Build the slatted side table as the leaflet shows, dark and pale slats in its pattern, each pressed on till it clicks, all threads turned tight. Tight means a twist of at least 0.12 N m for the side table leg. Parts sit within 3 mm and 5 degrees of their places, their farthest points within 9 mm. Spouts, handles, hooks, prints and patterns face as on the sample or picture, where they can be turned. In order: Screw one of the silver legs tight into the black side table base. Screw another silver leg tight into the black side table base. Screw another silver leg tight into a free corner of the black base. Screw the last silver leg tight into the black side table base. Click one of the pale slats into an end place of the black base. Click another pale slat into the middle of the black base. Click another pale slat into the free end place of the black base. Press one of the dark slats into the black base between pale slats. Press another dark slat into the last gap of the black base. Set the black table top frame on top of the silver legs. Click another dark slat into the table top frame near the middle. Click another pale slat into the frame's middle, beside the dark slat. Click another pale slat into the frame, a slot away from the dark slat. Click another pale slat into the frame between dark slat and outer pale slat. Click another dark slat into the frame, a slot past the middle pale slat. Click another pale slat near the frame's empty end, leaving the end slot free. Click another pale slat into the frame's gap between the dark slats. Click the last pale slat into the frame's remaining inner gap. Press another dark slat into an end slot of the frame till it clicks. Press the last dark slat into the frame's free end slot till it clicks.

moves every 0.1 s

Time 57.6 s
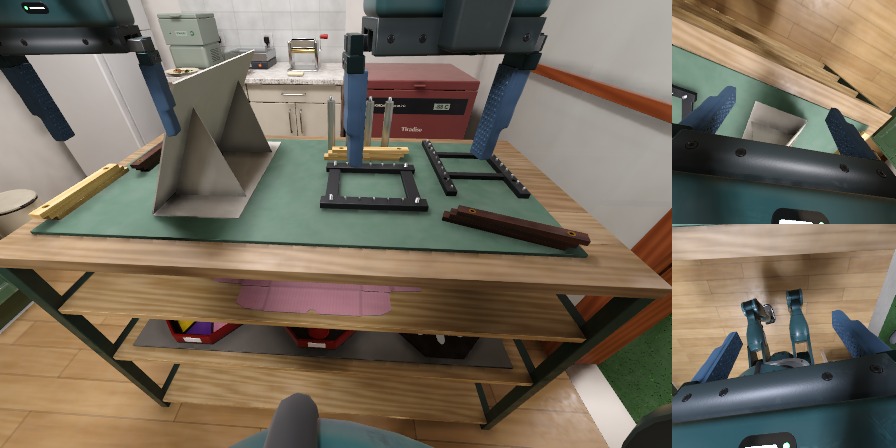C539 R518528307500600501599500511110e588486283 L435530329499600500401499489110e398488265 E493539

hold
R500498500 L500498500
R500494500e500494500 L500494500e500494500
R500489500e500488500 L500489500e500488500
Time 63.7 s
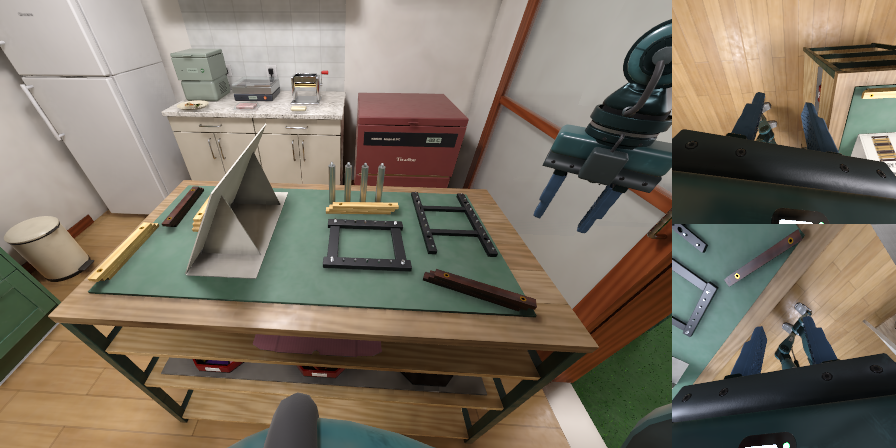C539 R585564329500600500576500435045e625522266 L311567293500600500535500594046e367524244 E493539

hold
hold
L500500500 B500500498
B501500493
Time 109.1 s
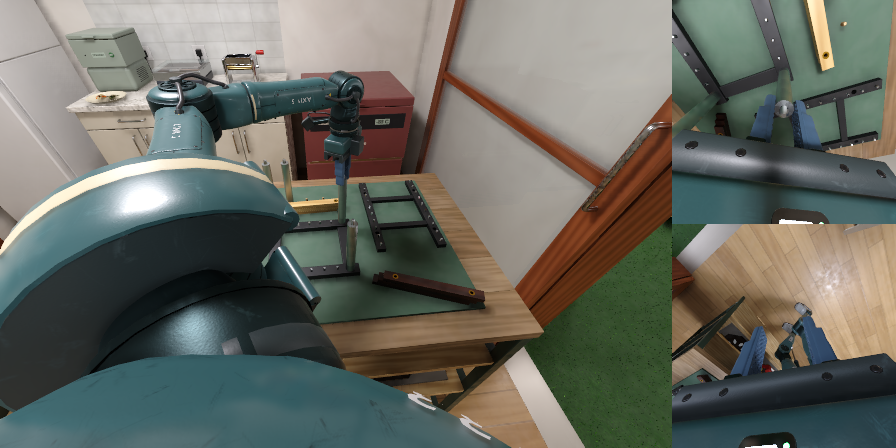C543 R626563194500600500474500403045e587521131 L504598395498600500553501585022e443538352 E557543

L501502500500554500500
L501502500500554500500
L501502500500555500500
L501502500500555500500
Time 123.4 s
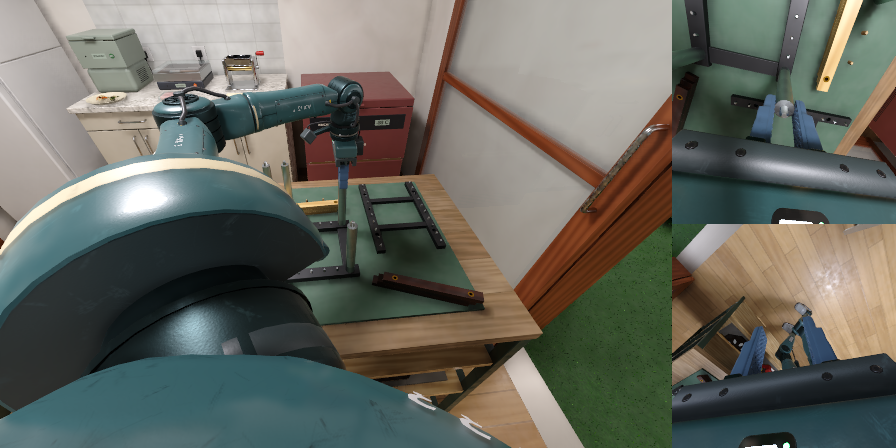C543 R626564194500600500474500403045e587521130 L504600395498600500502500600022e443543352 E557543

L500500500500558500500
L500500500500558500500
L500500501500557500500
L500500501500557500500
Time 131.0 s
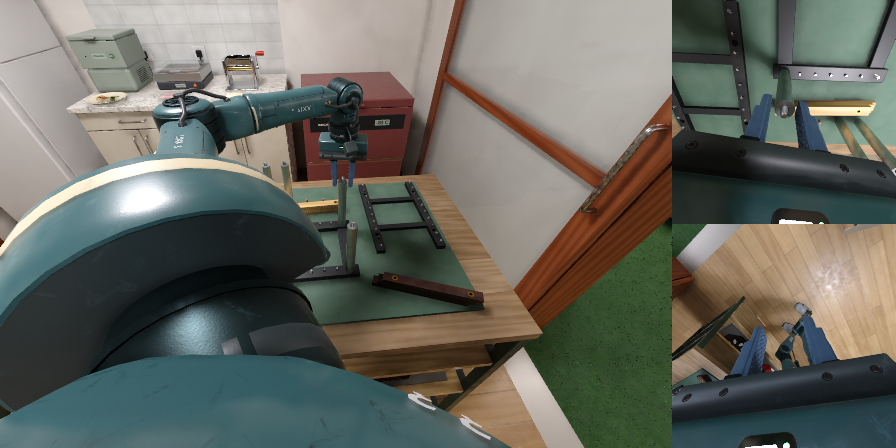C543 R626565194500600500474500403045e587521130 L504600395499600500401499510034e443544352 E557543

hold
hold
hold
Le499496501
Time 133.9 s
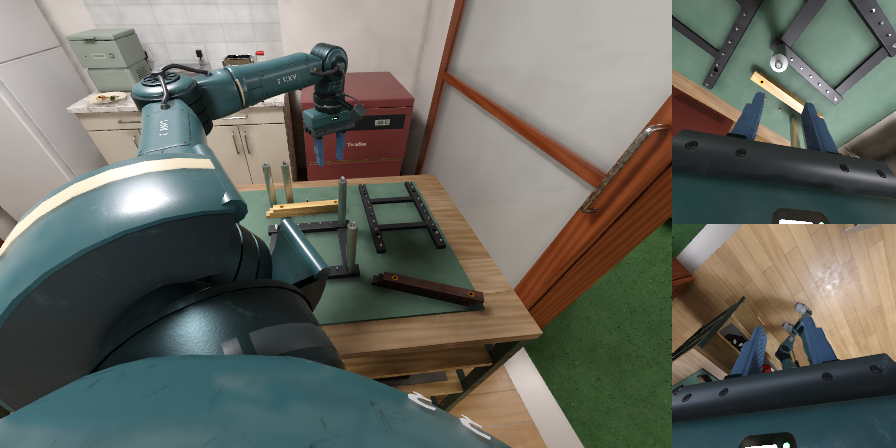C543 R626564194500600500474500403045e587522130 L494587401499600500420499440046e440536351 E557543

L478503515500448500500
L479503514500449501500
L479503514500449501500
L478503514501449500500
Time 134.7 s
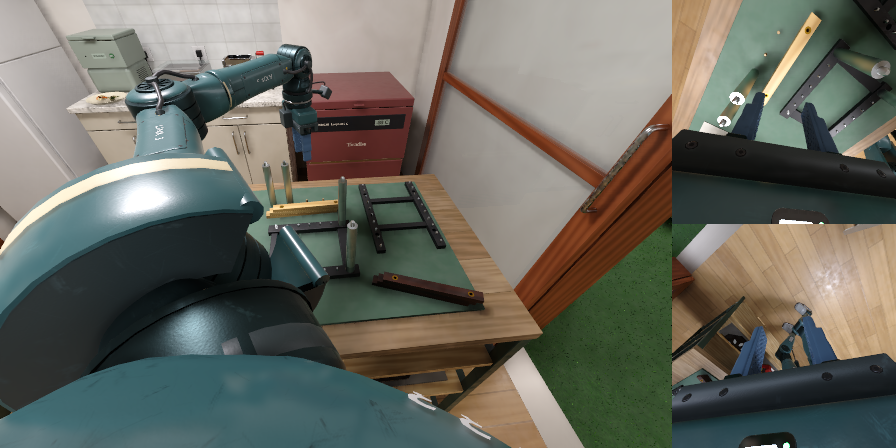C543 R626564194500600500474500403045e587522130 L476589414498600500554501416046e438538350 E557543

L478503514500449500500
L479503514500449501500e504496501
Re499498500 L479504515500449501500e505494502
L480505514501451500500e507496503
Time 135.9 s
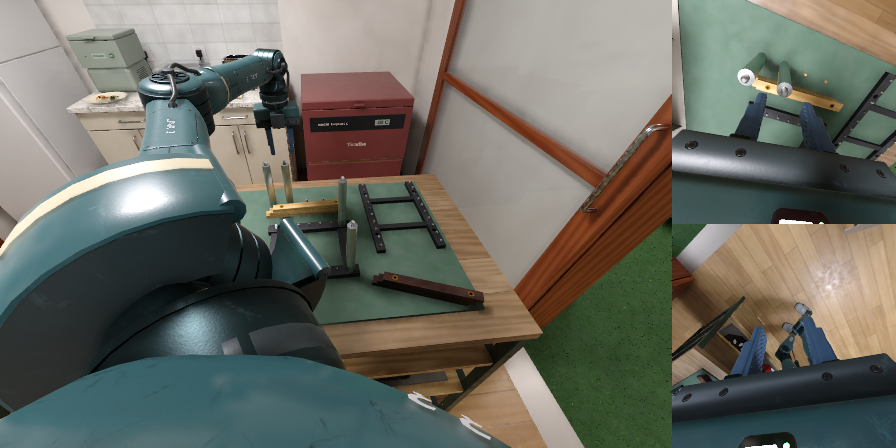C543 R626564194500600500474500403045e587522130 L461593423499600500598501520037e442536351 E557543

L499516502
L499521502
L500522501
L500520500
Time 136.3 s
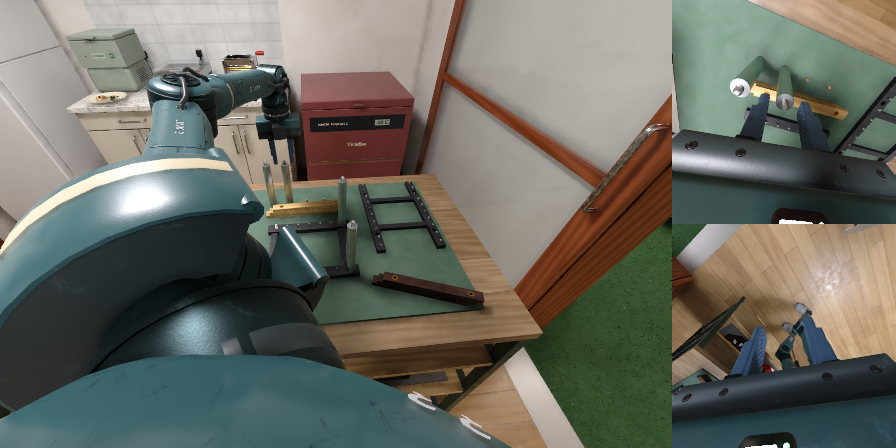C543 R626564194500600500474500403045e587522130 L461601424498600499598502520035e443537352 E557543

L500516500
L500509500
hold
hold
hold
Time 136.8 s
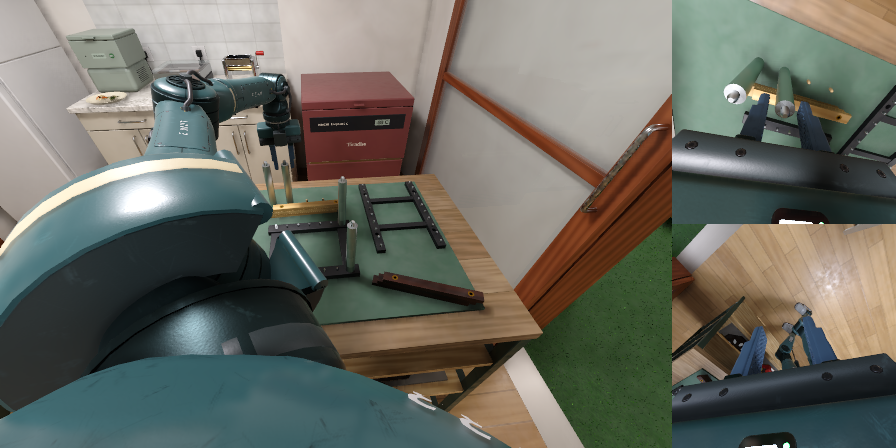C543 R626564194500600500474500403045e587522130 L461605424498600499598502520035e444537352 E557543

L500499500500500500465
hold
hold
hold
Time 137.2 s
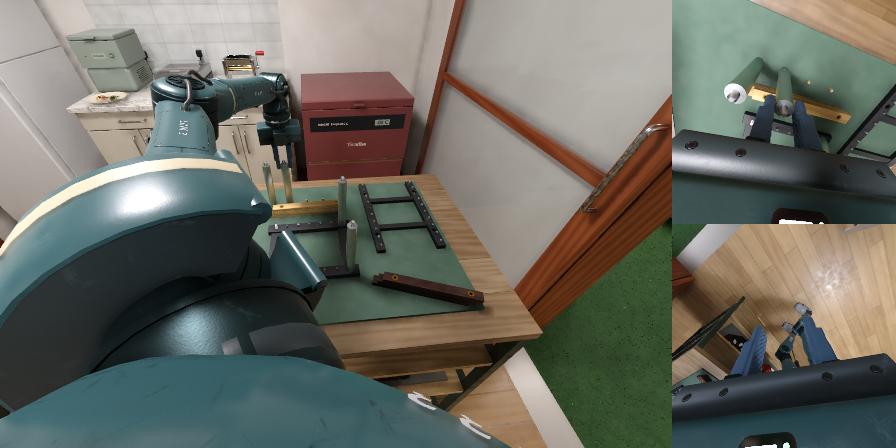C543 R626564194500600500474500403045e587522130 L461604424498600499598502520022e444537352 E557543

hold
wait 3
L501484500
L504468497500499500500
L515460484500496500500
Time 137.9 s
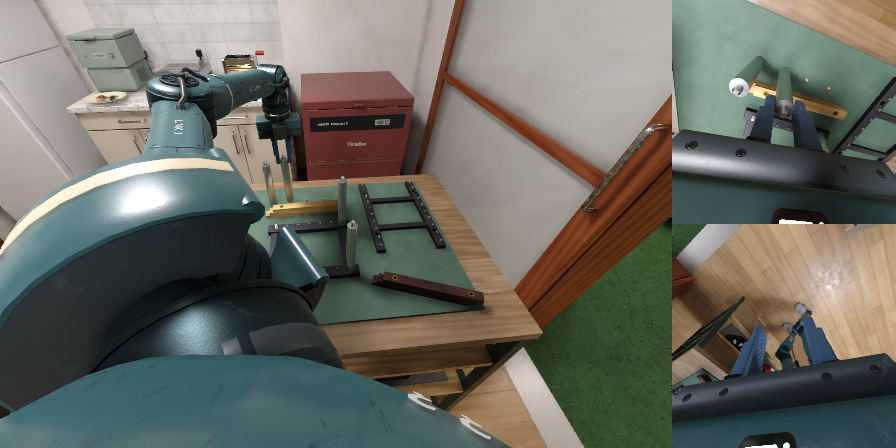C543 R626564194500600500474500403045e587522130 L462598423499600500598502520022e442536352 E557543

L526461471500493500500
L535467461500490500500
L540474456499488500500
L543478453499487500500
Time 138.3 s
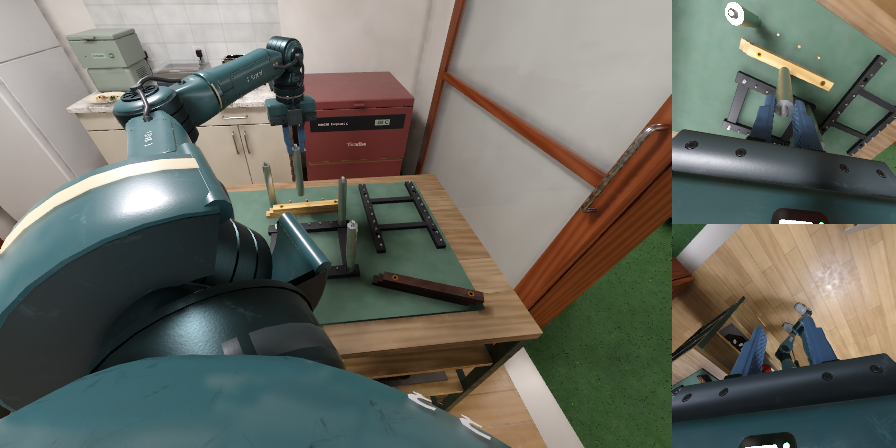C543 R626564194500600500474500403045e587522130 L475584409498600501594501533022e434540348 E557543

L543479453499487500500
L543480452499488500500
L543480452499488500500
L543479452499488500500
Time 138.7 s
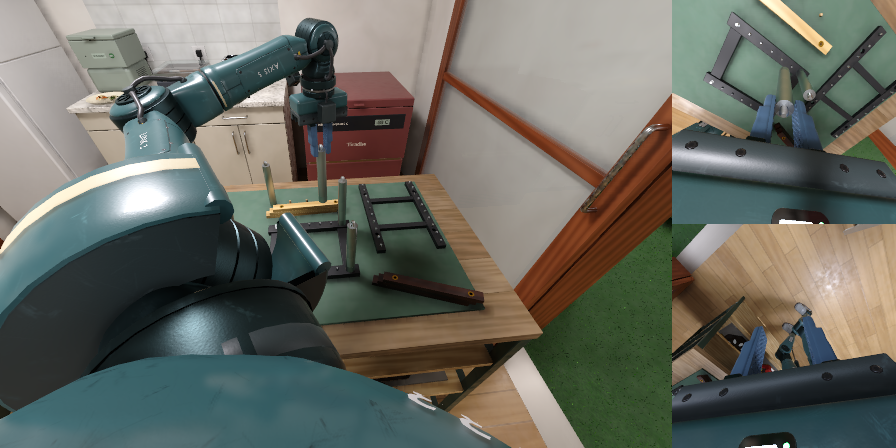C543 R626564194500600500474500403045e587522130 L493575389498600501587501550022e434539348 E557543

L543479453499488500500
L544479452499488500500
L543479453499487500500e525479510
L543479453499487500500e527474509
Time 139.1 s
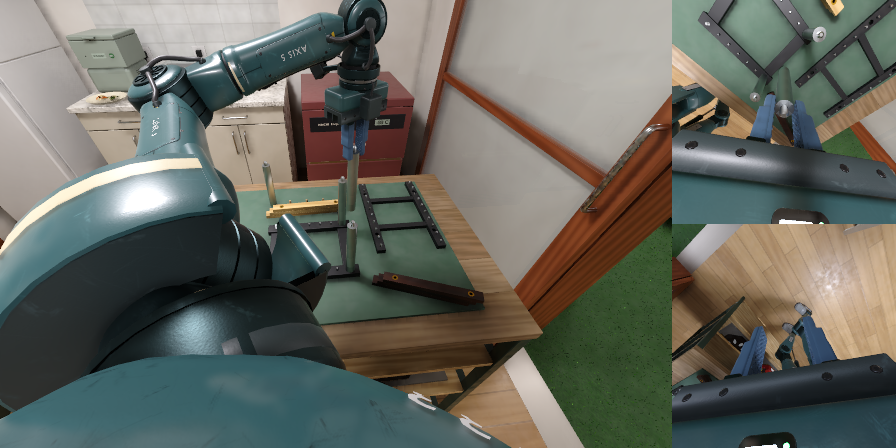C543 R626564194500600500474500403045e587522130 L510566370498600502576500565022e442533351 E557543

L544479452499488499500
L543480452499488500500
L541480455499488500500
L534484462499490500500
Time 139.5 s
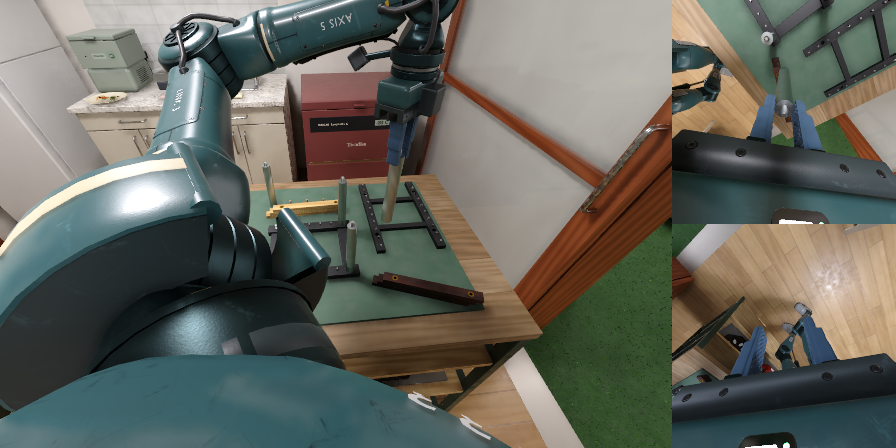C543 R626564194500600500474500403045e587522130 L528557351499600502563500577022e456521354 E557543

L525488473499493500500
L514494485
hold
hold
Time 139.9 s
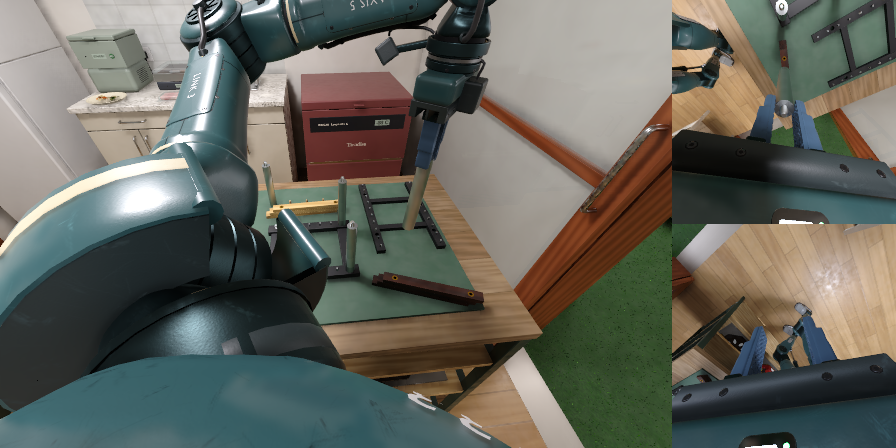C543 R626565194500600500474500403045e587522130 L535554343498600501558500581022e463517354 E557543

hold
B499501504
B494504516
B488509532
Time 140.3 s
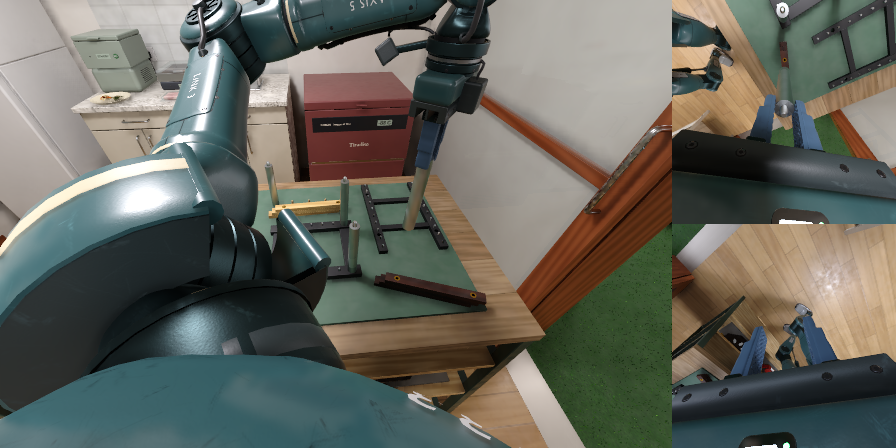C543 R626565194500600500474500403045e587522131 L535554343498600501559500581022e461517354 E557543

B482513548
B478516560
B475518567
B473518570
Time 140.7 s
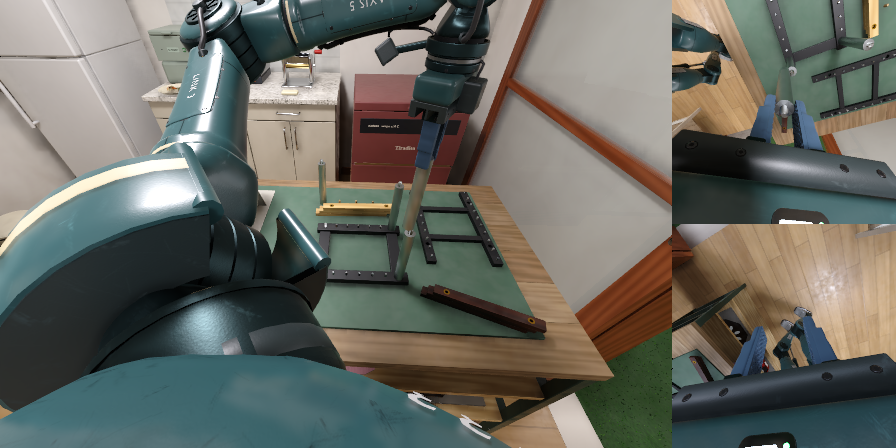C543 R626564194500600500474500403045e588522133 L535554343499600501559500581022e458517353 E557543

B474518568
B477516562
B482513550
B487509536
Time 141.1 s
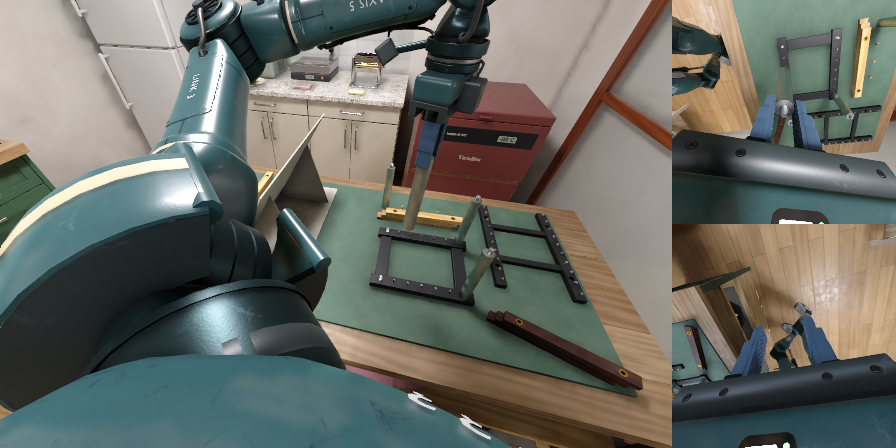C543 R626564194500600500474500403045e588522130 L535554343499600501559500581022e464517354 E557543

B493505519
hold
hold
hold
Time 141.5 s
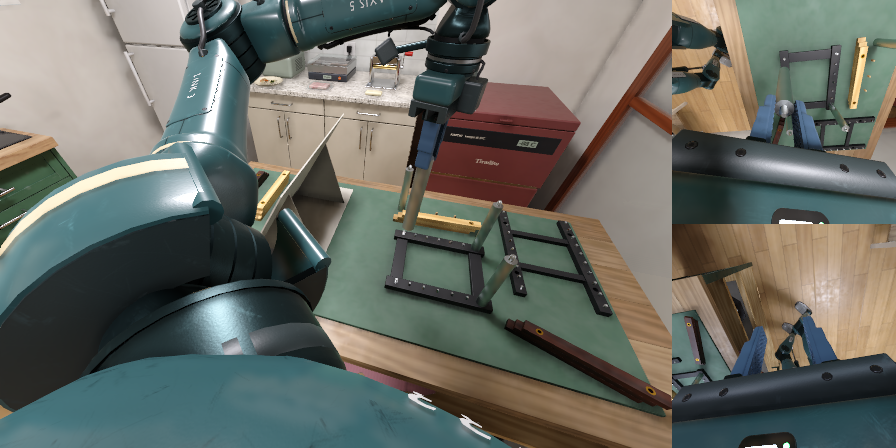C543 R626565194500600500474500403045e587522130 L535554343499600501559500581022e463517354 E557543

hold
hold
hold
hold
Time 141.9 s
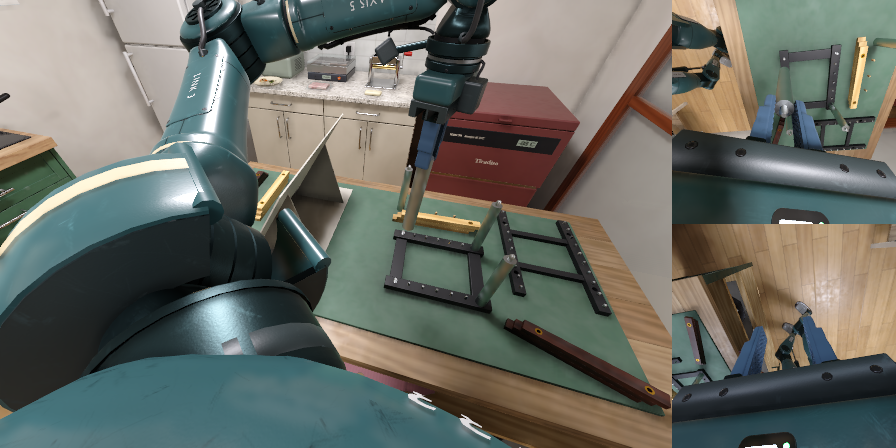C543 R626564194500600500474500403045e587522130 L535554343499600501559500581022e464517354 E557543

L501511500
L502523500500499499500
L501535500
L501542500
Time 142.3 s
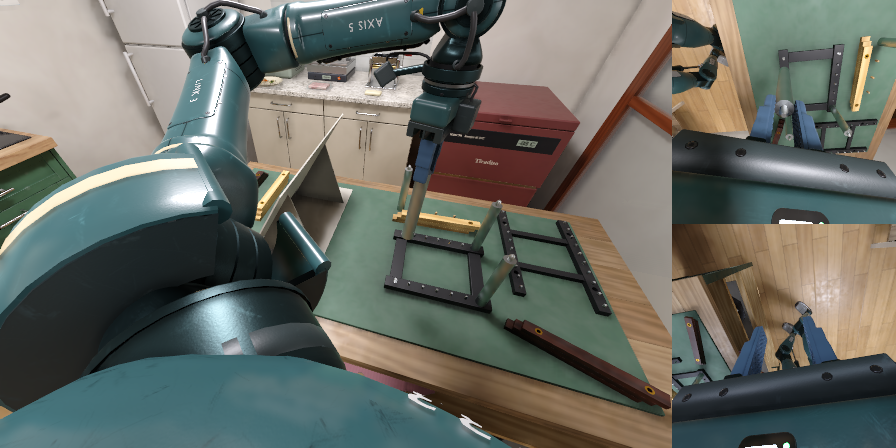C543 R626564194500600500474500403045e587522130 L535563343499600501558500581022e463520355 E557543

L500546499
L500547500
L500546500
L500543500e499510502
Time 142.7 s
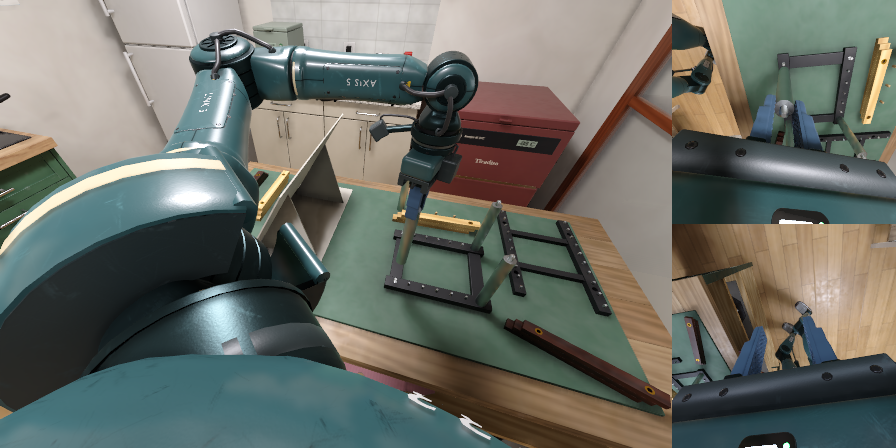C543 R626564194500600500474500403045e587522130 L535583343499600501558500581022e462527356 E557543

L499534500e501506501
L500524500
L500512500
hold
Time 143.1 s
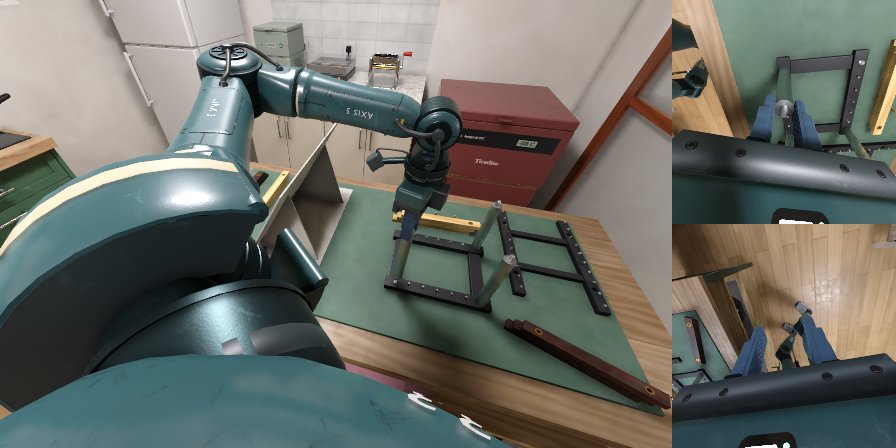C543 R626565194500600500474500403045e587522130 L535594343499600501558500581022e462529356 E557543

hold
hold
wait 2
L501499500
hold
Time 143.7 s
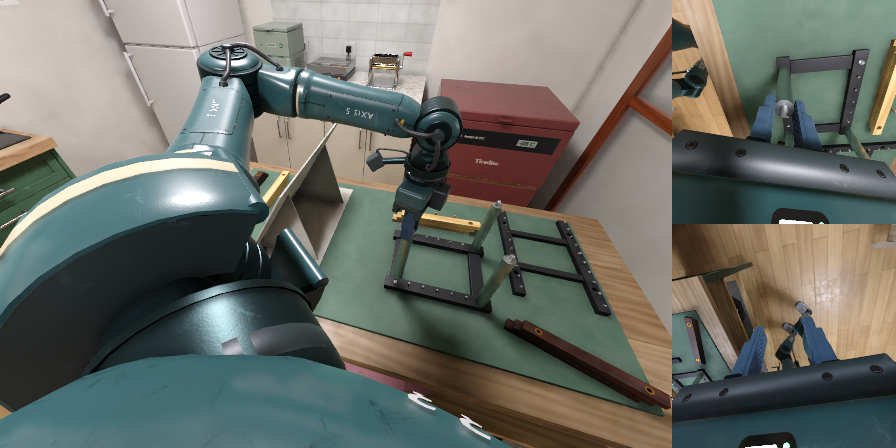C543 R626565194500600500474500403045e587522130 L535594343499600501558500581022e462529356 E557543

hold
hold
L499504500
L499508499
L500510499
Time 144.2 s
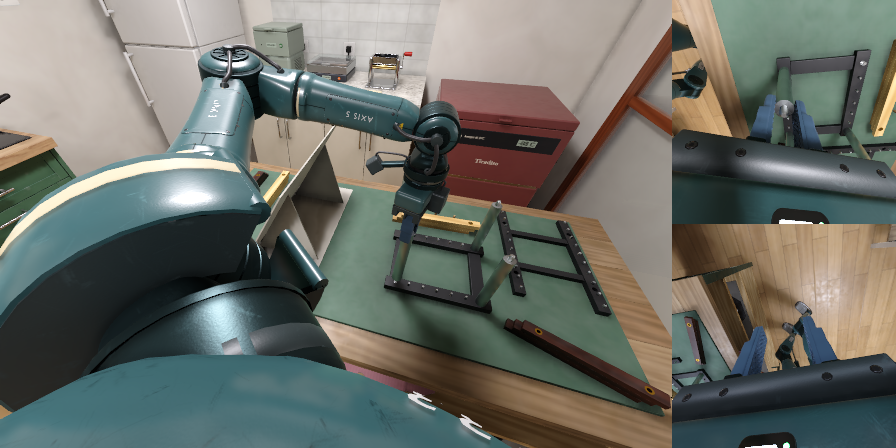C543 R626565194500600500474500403045e587522130 L535596343499600501558500581022e463529356 E557543

L500510500
L500509500
L499509500
L500511501
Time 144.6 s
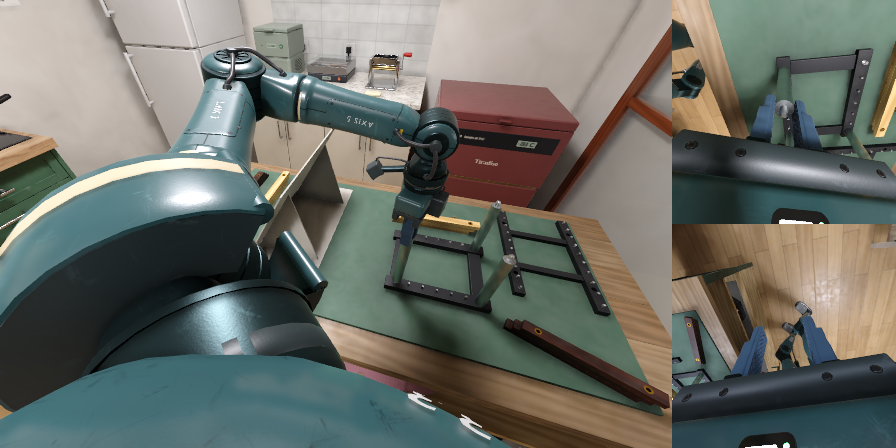C542 R626565194500600500474500403045e587522131 L536597343500600501558499581022e463530357 E557543

L499513501
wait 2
L497512501
hold
L497511501
L497506501
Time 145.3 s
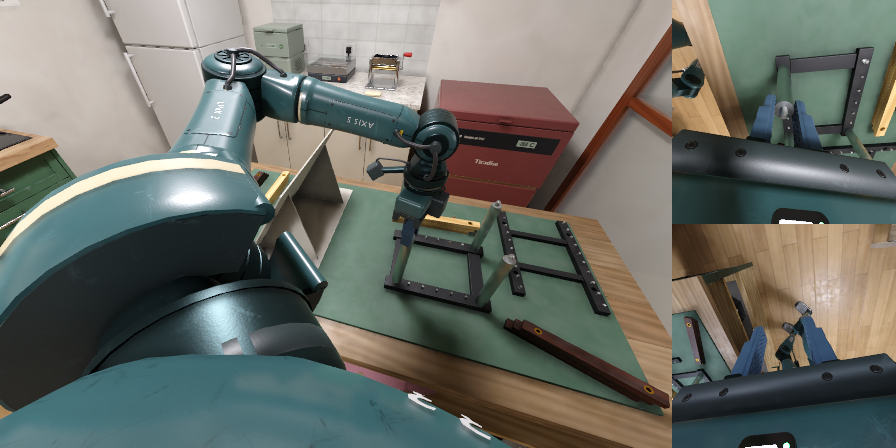C542 R626565194500600500474500403045e587522131 L536598343501600501558499581022e463530357 E557543

L497501501
L498496501
L499492500
hold
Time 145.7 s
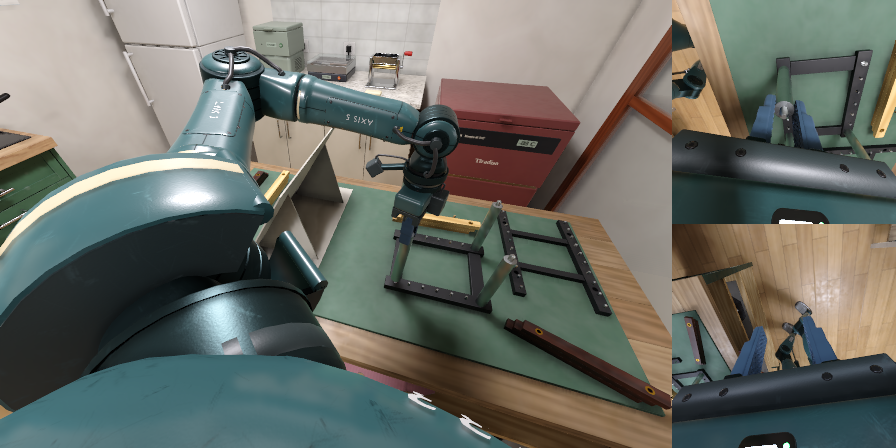C543 R626564194500600500474500403045e587522130 L535596343499600501558500581022e463530356 E557543

L500497500
hold
hold
L501500500
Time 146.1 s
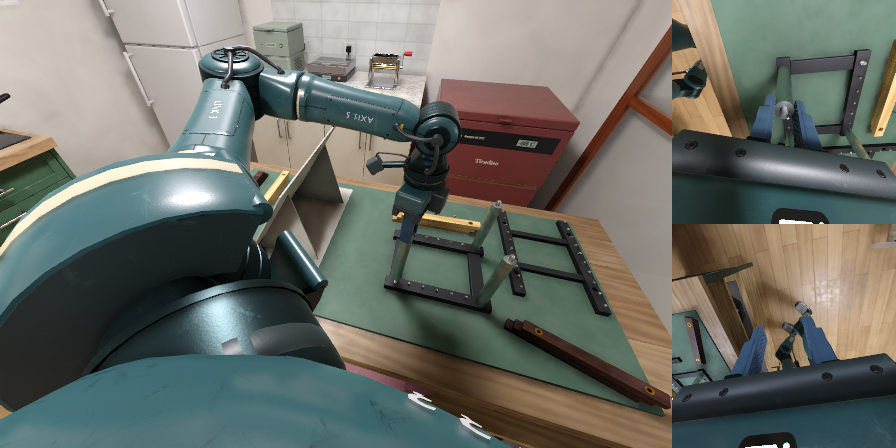C543 R626565194500600500474500403045e587522130 L535596343499600501558500581022e463530357 E557543

hold
L501504500
L501507500
L500508500
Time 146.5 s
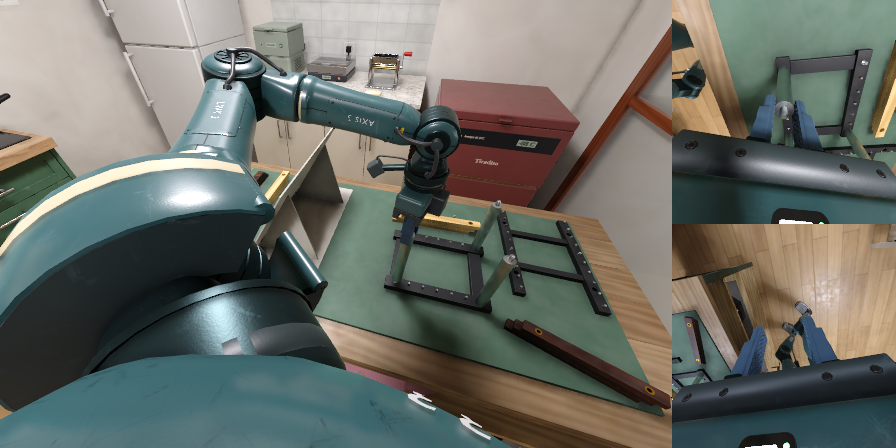C543 R626565194500600500474500403045e587522130 L536597343499600501558500581022e463530357 E557543

L500508500
L499507500
L499505500
L499503500
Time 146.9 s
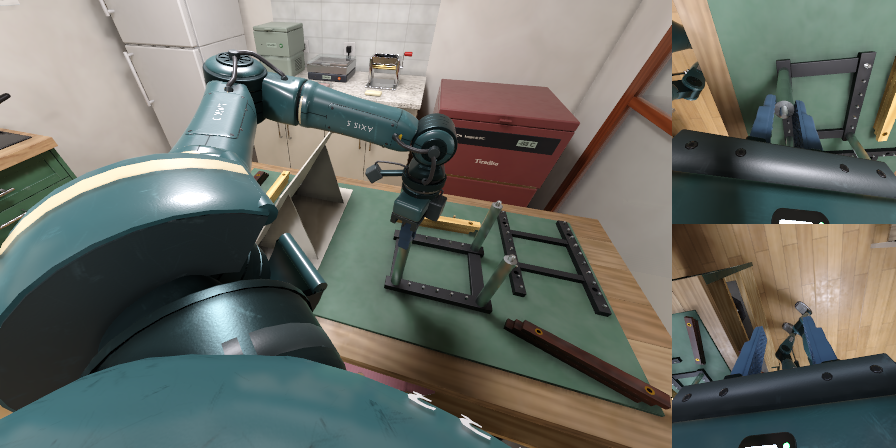C543 R626565194500600500474500403045e587522130 L535600343499600501558500581022e463531357 E557543

hold
hold
hold
L501502501500514500500
L501502501500529500500e500499500
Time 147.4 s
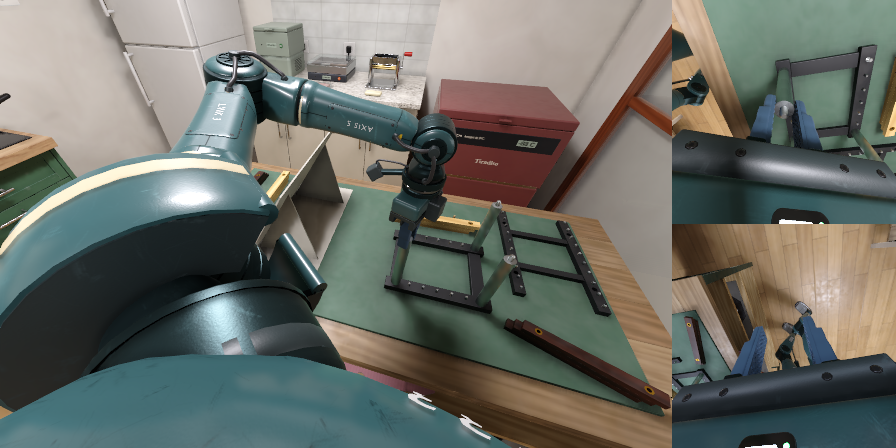C543 R626565194500600500474500403045e587522130 L535600343499600501568500573022e463531357 E557543

L501502500500542499500
L501502500500550500500
L501502500500554500500e501499500
L501502500499554500500
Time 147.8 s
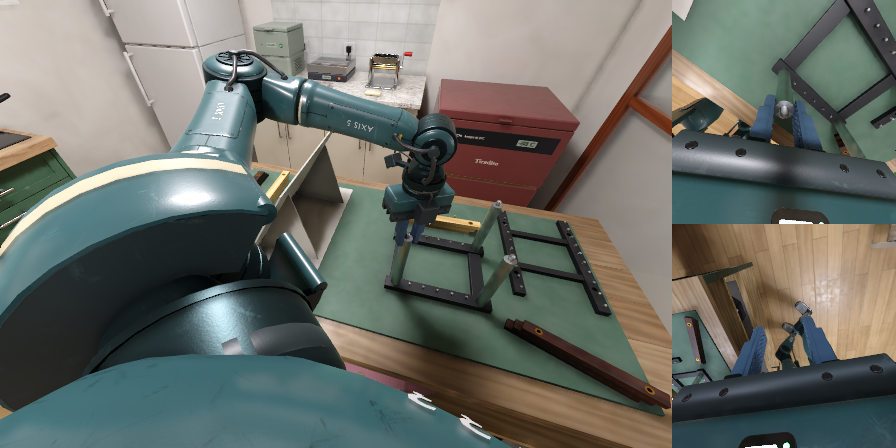C543 R626564194500600500474500403045e587522130 L535600343499600501599501511022e463531357 E557543

L501502500499554500500
L501502501499555500500
L501502500499555500500e501500500
L502502500500552500500
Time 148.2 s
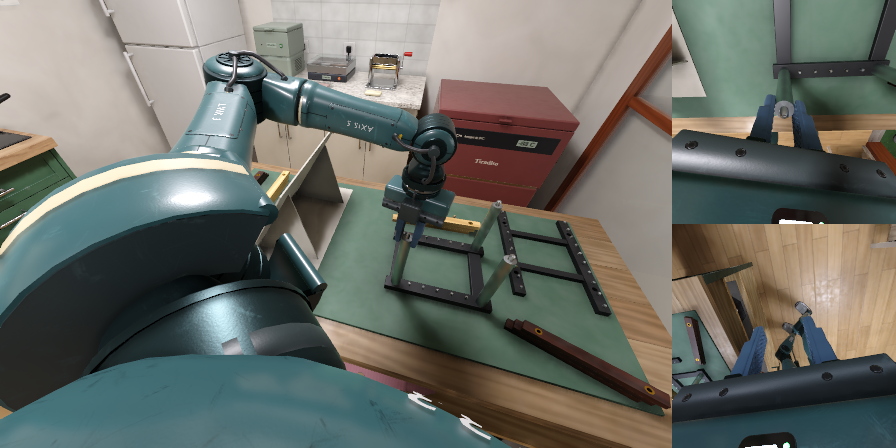C543 R626565194500600500474500403045e587522130 L535600343499600501579501438022e463531357 E557543

L502502500500540499500
L502502501500527499500
L502502500500520500500
L502502500500519500500
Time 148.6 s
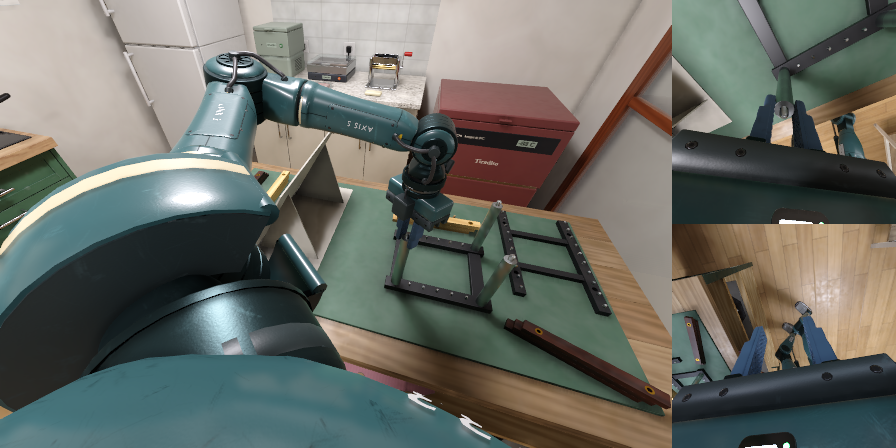C543 R626564194500600500474500403045e587522130 L535600343499600501549501413022e464531357 E557543

L502502500499519499500e499498500
L502502500499521499500
L502502500500533500500
L502502500500546500500
